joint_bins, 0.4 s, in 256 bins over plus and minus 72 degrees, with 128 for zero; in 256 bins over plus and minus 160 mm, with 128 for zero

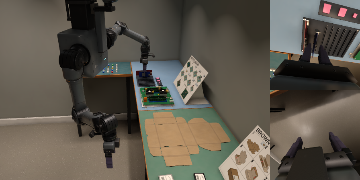R joints -3 -5 39 121 -5 -116 -48, 313 -447 99, 0 0 -100, 24 -97 0, 94. L joints 73 101 -108 72 -58 13 -96, 182 762 93, 0 0 -100, 34 -94 0, 27. Torso joints 494. Base. Camera 673 -1230 897, -25 86 -45, 96 28 -1

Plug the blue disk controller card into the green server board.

128 128 128 128 128 128 128 255 125 122 120 124 140 132 133 73 128 128 128 128
